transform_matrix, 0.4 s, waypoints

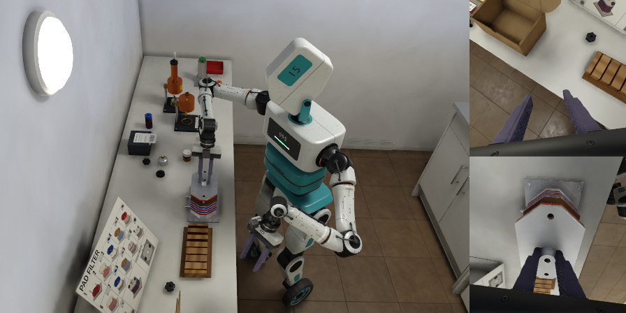R 414 -176 162, 25 32 -91, -79 62 0, 29. L 509 301 204, 41 5 -91, 13 -99 0, 60. Base. Camera 1138 945 1553, -46 -58 -68, -82 56 7
right matrix: -0.565 -0.786 0.251 0.414 -0.719 0.619 0.316 -0.176 -0.404 -0.002 -0.915 0.162; gripper: 0.029
left matrix: 0.905 0.129 0.405 0.509 0.118 -0.992 0.051 0.301 0.409 0.002 -0.913 0.204; gripper: 0.060
base: 0.000 0.000 0.000

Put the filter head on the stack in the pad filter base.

right matrix: -0.565 -0.785 0.253 0.413 -0.718 0.619 0.318 -0.175 -0.406 -0.002 -0.914 0.138; gripper: 0.000
left matrix: 0.905 0.129 0.406 0.509 0.118 -0.992 0.051 0.301 0.409 0.002 -0.913 0.205
